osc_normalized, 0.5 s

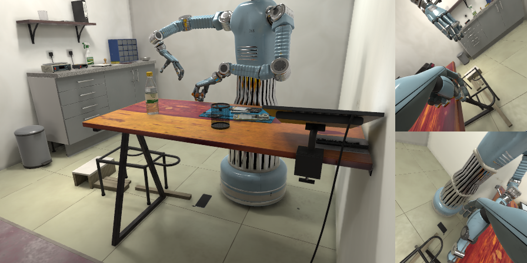R 387 -399 862, 26 -26 -93, -58 73 -37, 108, tips 16 23 127, 25 155 127, 7 155 127, -11 156 122, -28 155 104. L 370 -122 734, -1 0 -100, -45 89 0, 0, tips 16 -84 125, 26 -93 127, 7 -94 127, -9 -63 65, -21 -62 56. Camera 1383 1036 1067, -61 -72 -33, -76 65 -3

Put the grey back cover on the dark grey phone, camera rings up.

[-0.044, -0.003, 0.000, -0.005, 0.066, -0.101, -1.00, 0.000, 0.000, 0.000, 0.000, 0.000, 0.000, 0.000, 0.000, 0.000, 0.000, 0.000, 0.000, 0.000, 0.000, 0.000, 0.000, 0.000, 0.000, 0.000, 0.000, 0.000, 1.00, 0.000, 0.000, 0.000, 0.000, 0.000, 0.000, 0.000, 0.000, 0.000, 0.000, 0.000, 0.000, 0.000, 0.000, 0.000]
